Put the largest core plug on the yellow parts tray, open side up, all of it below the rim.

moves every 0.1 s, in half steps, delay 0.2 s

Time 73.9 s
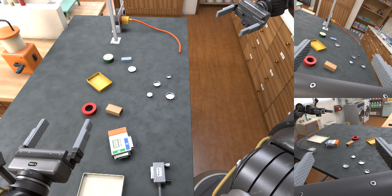C550 R567588407411507455454489588110e678616417 L447593312516507598597482485110e481619211

hold
R486504502500502498500
R463510509499508492500
R435518514499514486500
R415526515498520480495
R405532515498524476500
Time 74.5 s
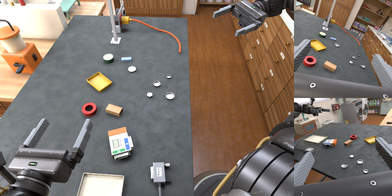C550 R560589409410511459458492590110e673616419 L448593312516507598597482486110e481619211

R401536516497528474493
R399538516499528474500
R401540514499528474493
R403542514499528474500
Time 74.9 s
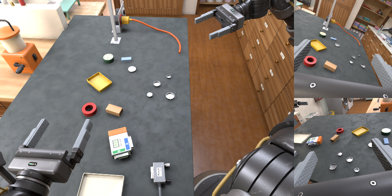C550 R541596412407525474473499596098e655614423 L447593312516507598597482486110e481619211

R404542511499528474493
R404544511497528474500
R404546511497528474494
R406550511499528474500
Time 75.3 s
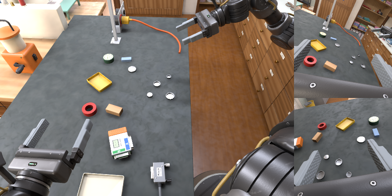C550 R522605414410542490491504600084e635610424 L447593312516507598597482486110e481619211

R406552511499528474493
R410554510500528476500
R410554510498528476493
R412558510499528474500
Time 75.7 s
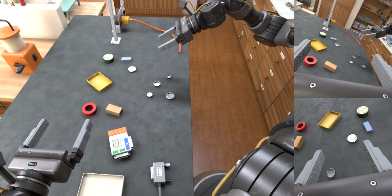C550 R503615417418557505510505599071e614605421 L447593312516507598597482486110e481619211

R416562509499528474494
R423566510500528476500
R429568511498526476500
R443564510498522480500
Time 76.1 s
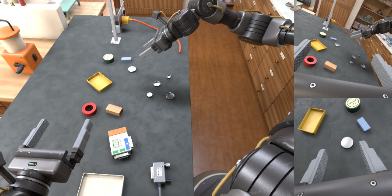C550 R486627419431570518529503596058e593598412 L447593312516507599597482486110e481619211

R461556507499520484500
R479540506500514490500
hold
hold
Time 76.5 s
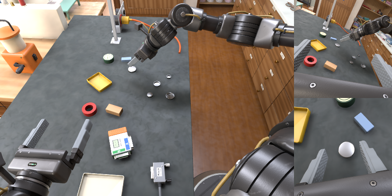C550 R477638420443578525541500591058e580593402 L447593312516507598597482486110e481619211

R502500500500500500500
hold
R498504500
R492516503
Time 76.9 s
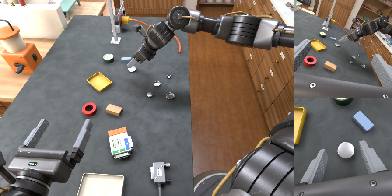C550 R477639421443578526542500591058e580593401 L447593312516507598597482485110e481619211

R489530506
R489538506
R491538506
R494534503
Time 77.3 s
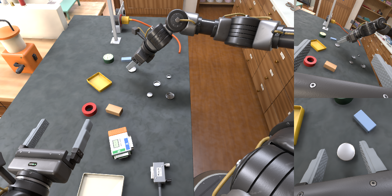C550 R475644422443578526542500591058e578593399 L447593312516507598597482486110e481619211

R498526502
R500518502
R500510502500500500460
R500504500500500500460
